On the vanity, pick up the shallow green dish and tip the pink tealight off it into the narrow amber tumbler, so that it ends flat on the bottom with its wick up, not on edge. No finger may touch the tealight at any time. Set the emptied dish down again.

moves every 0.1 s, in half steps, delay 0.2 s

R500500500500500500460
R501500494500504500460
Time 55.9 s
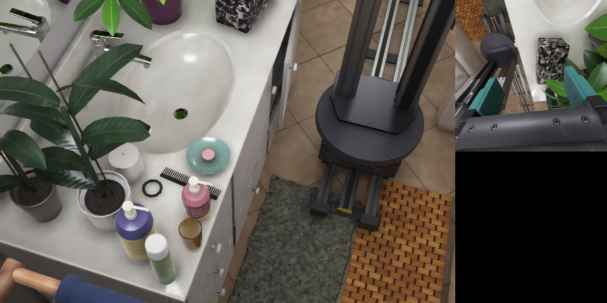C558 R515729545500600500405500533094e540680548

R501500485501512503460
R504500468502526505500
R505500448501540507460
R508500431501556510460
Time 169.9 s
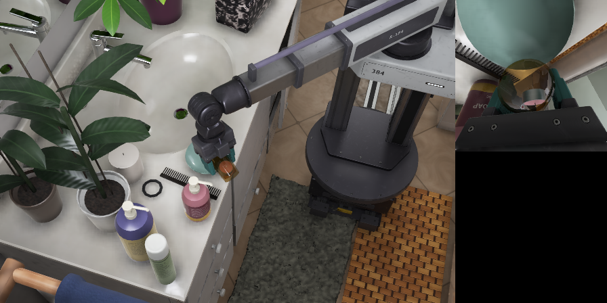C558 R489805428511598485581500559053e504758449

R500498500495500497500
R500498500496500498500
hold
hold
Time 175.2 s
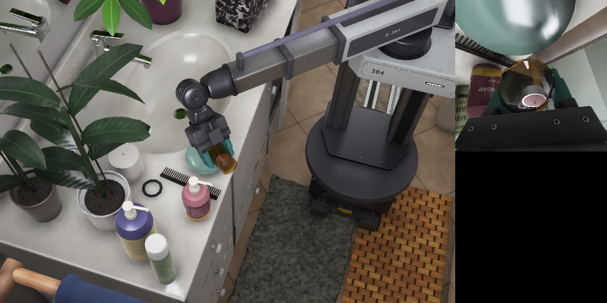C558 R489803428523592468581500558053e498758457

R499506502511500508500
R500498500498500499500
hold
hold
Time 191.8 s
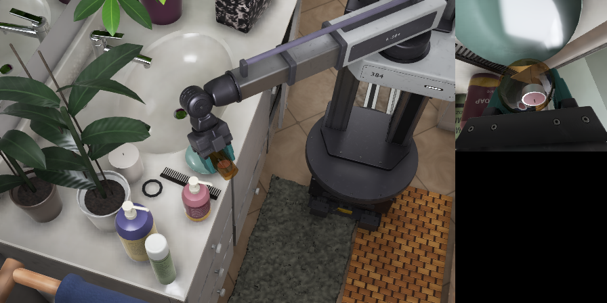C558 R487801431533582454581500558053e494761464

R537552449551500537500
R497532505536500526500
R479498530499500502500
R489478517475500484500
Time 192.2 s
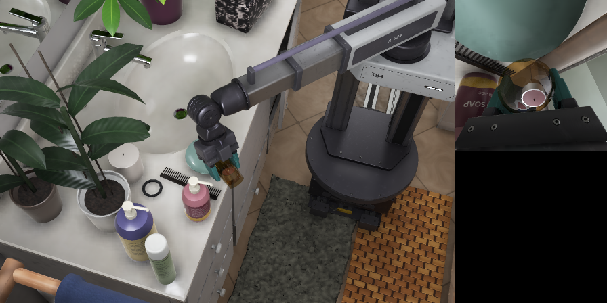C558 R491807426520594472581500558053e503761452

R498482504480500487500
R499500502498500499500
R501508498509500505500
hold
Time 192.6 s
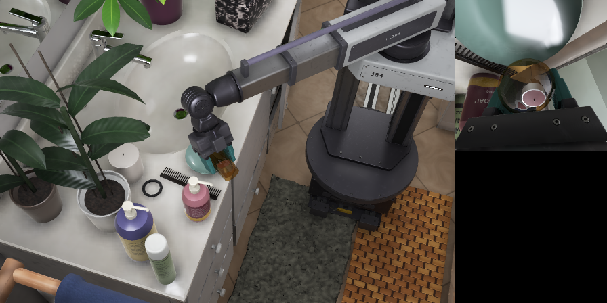C558 R489805428526590464581500559053e499761457

hold
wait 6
R500498500498500499500
R495492504491500495500
R482468524469500478500
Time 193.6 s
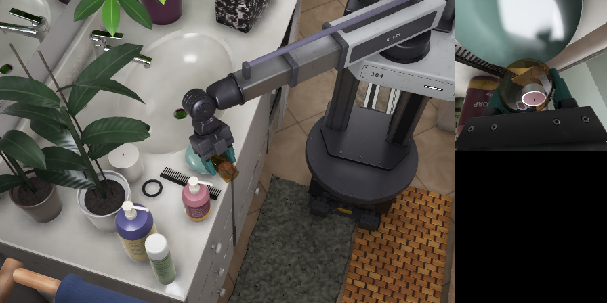C558 R489805427525591466581500558053e500761456

R474446536453500465500
R504482493486500488500
R542534441531500522500
R538554450552498538500
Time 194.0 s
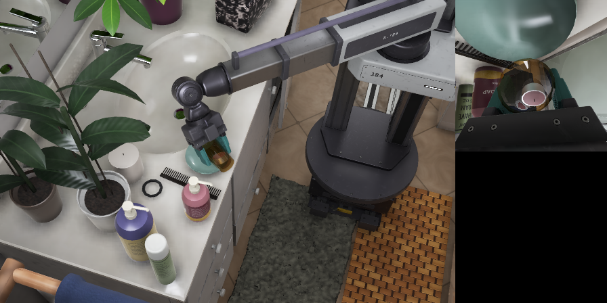C558 R486799431536579450581500558053e492761465

R497536505538500530500
R478502531503500504500
R489480517476500485500
R498484504482500488500
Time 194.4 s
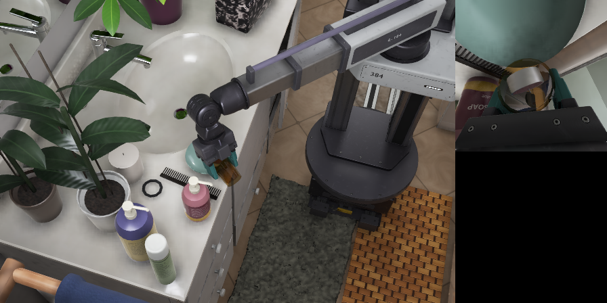C558 R489806427521593471581500558053e501761454

R500500500500500500500
R501508498511500506500
hold
R500500500502500501500
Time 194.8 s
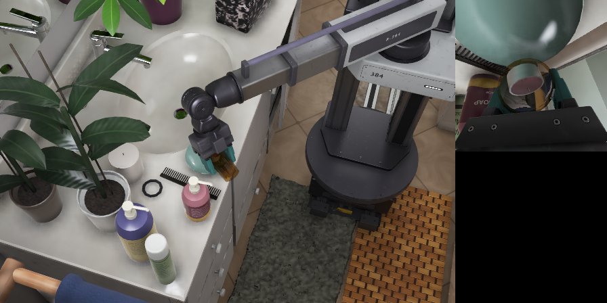C558 R489805427525591466581500559053e499761456

hold
R500500500
R500498500
R500488500e499490502
R500480500e499482502
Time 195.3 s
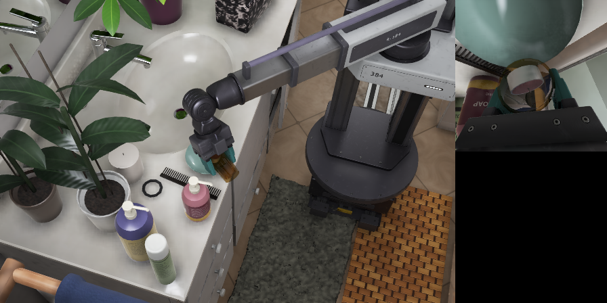C558 R489805428524591466581500559053e500761455

R500480500e500482500
Re500492500
hold
R500502500
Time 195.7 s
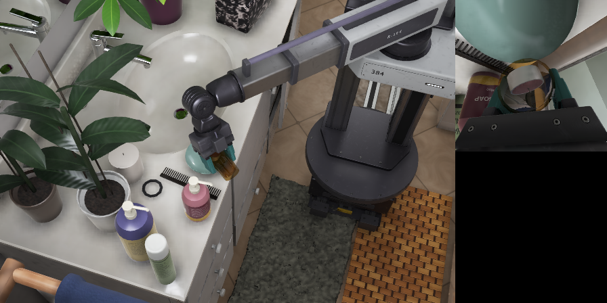C558 R489802427524591466581500559053e500758455

hold
hold
R499518502523500517500
R499526502539500528500
R500512500517500511500
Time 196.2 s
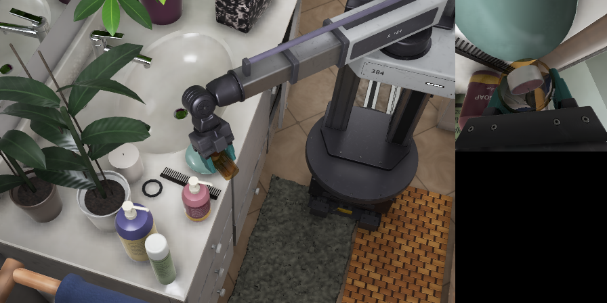C558 R489803428522593470581500558053e501758454

R500484500477500483500
R499478502467500477500
R500486500480500487500
hold
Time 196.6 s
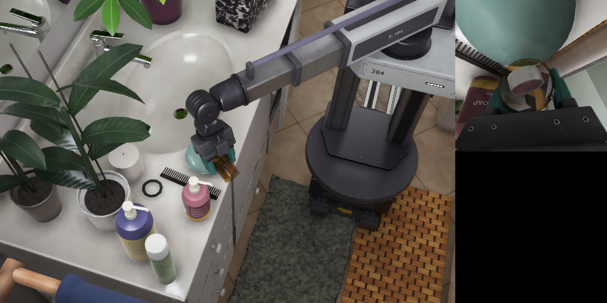C558 R489802428523592467581500559053e500758455

hold
hold
R499520502530500521500
R499530502549500536500
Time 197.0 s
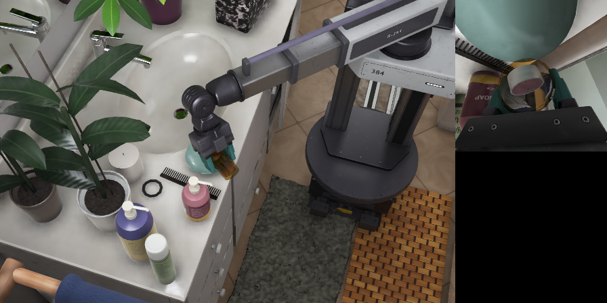C558 R489802428524591466581500559053e500758456

R501512498519500515500
R501482498472500480500
R499474502459500471500
R499482502
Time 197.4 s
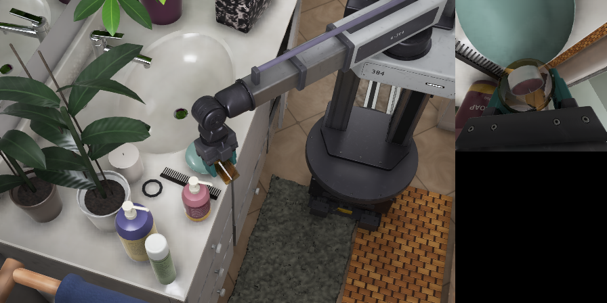C558 R489804428521594471581500559053e503758452

hold
hold
R500506500507500504500
R500512500518500512500
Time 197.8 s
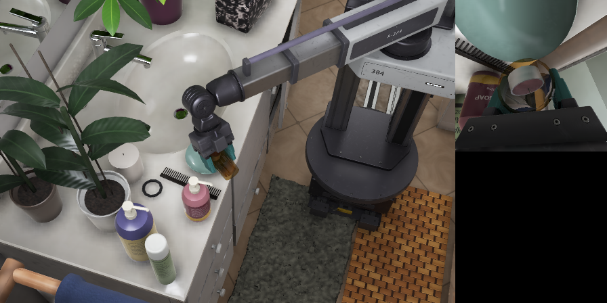C558 R489802428524591467581500559053e500758456

R499526502541500529500
R498524504554500539500
R500510500517500514500
R502484496470500479500
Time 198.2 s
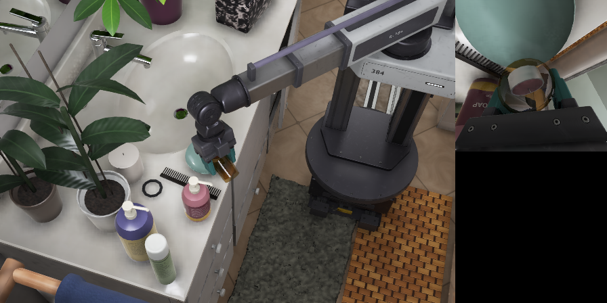C558 R489806428507599491581500559053e506758447

R500476500450500466500
R500476500464500474500
R501486498482500488500
hold
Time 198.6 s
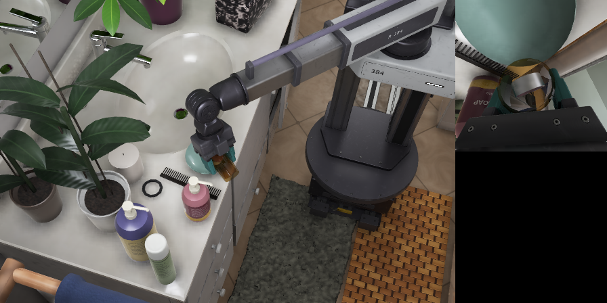C558 R489803428523592468581500559053e501758455

hold
hold
hold
R500504500505500503500
R500510500515500510500
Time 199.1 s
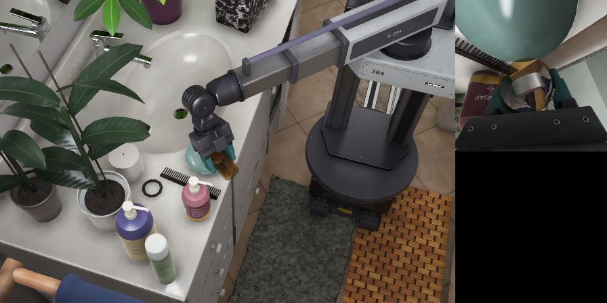C558 R489802428524591466581500559053e500758456

R499524502537500527500
R498526504552500538500
R499510502518500512500
R501484498470500479500
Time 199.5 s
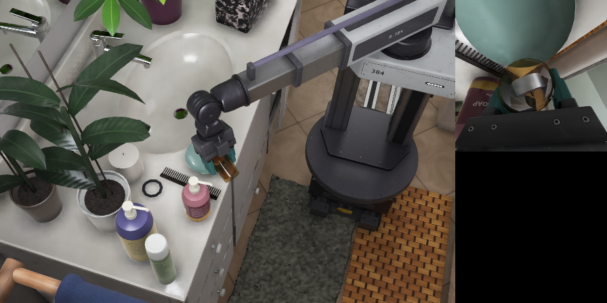C558 R489806428511598485581500559053e505758448

R500474500452500467500
R500478500467500477500
hold
R500496500496500495500
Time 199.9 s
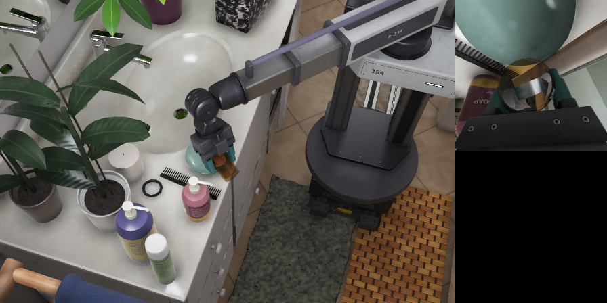C558 R489802428523592467581500559053e500758455

hold
R500500500
hold
R500502500501500503500
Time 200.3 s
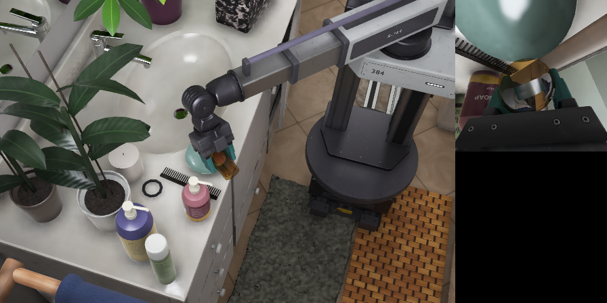C558 R489802428525591466581500559053e500758456

R500506500506500506500
R499518502523500517500
R498528504550500534500
R499520502537500527500
R501496498489500494500
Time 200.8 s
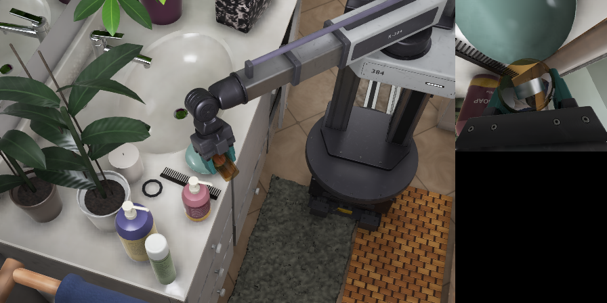C558 R489806428511598486581500559053e504758450

R500476500457500470500
R498476499461500472500
R501484498481500485500
hold
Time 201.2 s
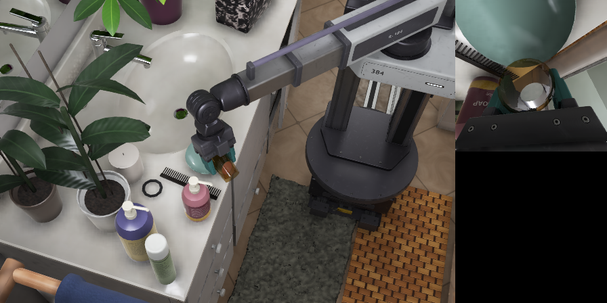C558 R489803428522592469581500559053e501758455

R500498500498500499500
hold
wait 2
R500506500e499506502
R500514500e499516502
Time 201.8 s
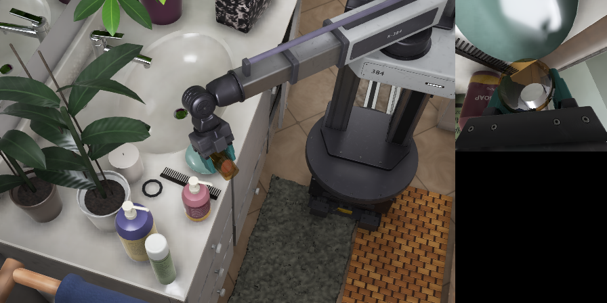C558 R489802427524591466581500559053e500758456

R500518500e499520502
R500512500e500514500
hold
hold
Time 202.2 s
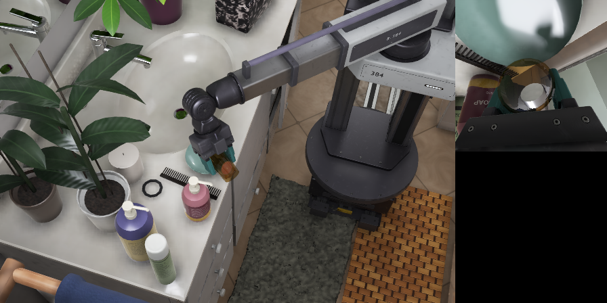C558 R489805427524591466581500559053e500761455

hold
R500498500498500499500
R497494505494500494500
R484472525472500480500
R474454536459500471500
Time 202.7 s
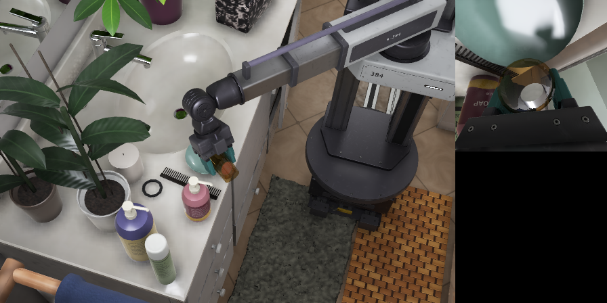C558 R489805428525590465581500559053e499761456

R504488493489500492500
R542534441533500523500
R536548451549500536500
R498530504534500525500
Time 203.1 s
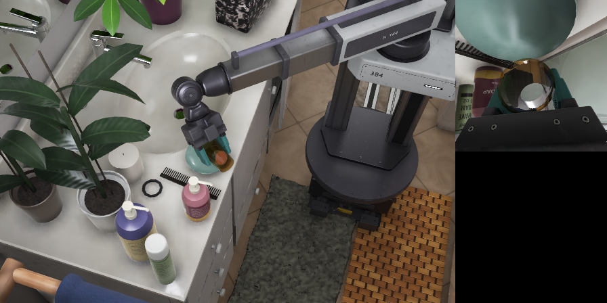C558 R490803426530587460581499559053e498761457

R479498530498500499500
R488478518474500481500
R497482505480500487500
R499500502500500500500
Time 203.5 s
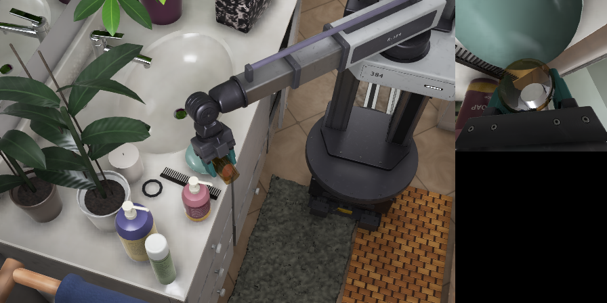C558 R489805427525591466581500559053e499761456

R501508498508500507500
hold
hold
hold
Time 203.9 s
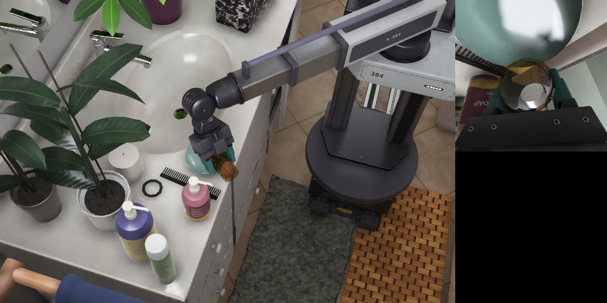C558 R489805428524591466581500558053e500761456

hold
R498494504494500494500
R483470523471500477500
R474448536455500466500
R503484495485500490500
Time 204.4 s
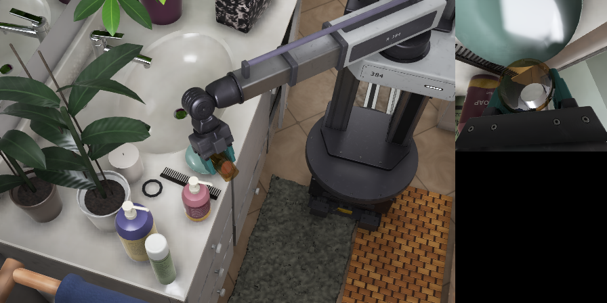C558 R488802430532584457581500558053e497761459

R543534442530500523500
R538552450551498537500
R498534504538500530500
R476502530504500502500
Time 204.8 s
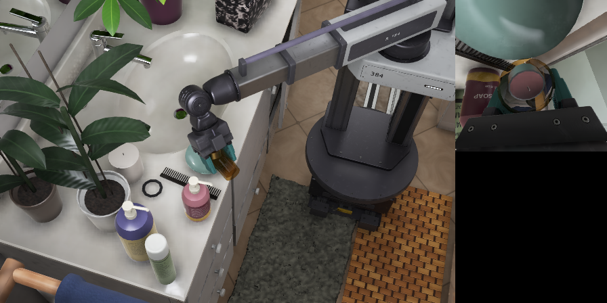C558 R492806424522593470581500559053e502761452

R489480517477500483500
R498484504480500487500
R500500500498500499500
R501508498508500507500
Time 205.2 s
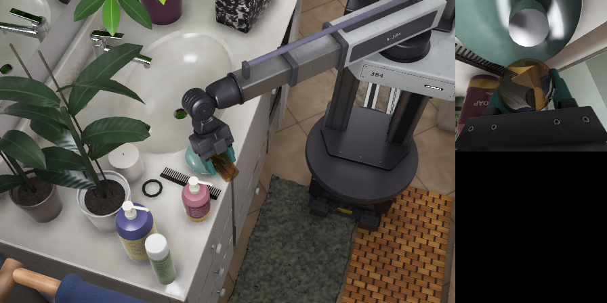C558 R489804428527589463581500559053e499761457

hold
hold
hold
R500496500
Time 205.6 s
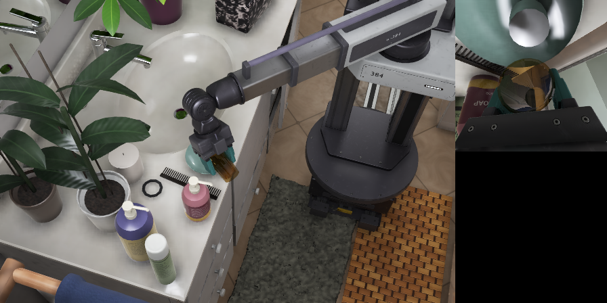C558 R489805428524591466581500559053e500761456

R500484500e500484500
R500468500e500470500
R500460500e500462500
R500466500e500468500
hold
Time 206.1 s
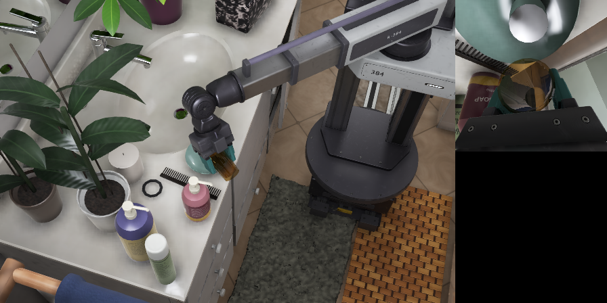C558 R489800427524591466581500559053e500756456

hold
hold
R519506494507500504500
R541512488513500509500
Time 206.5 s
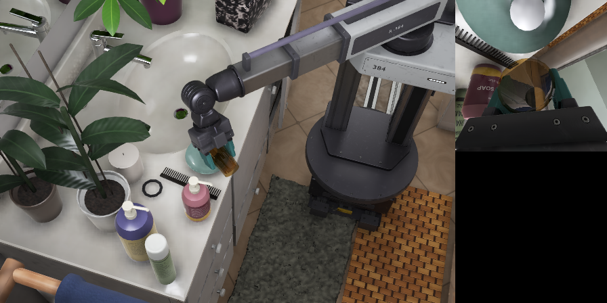C558 R489798427524591466581500559053e500754456

R570516477523500517500
R584518471528500520500
R592516466533500523500
R582512463532498524500
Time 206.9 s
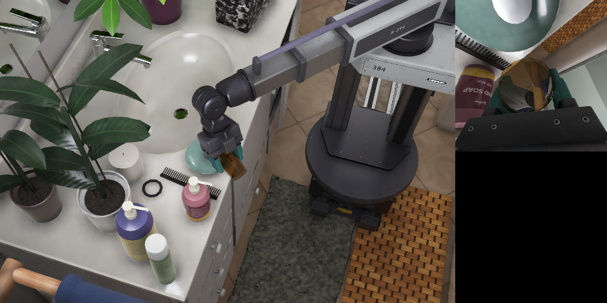C558 R498800425517596476581500559053e514754448

R555506462527492526500
R527502460523486529500
R501500460519480528500
R488496459516478529500
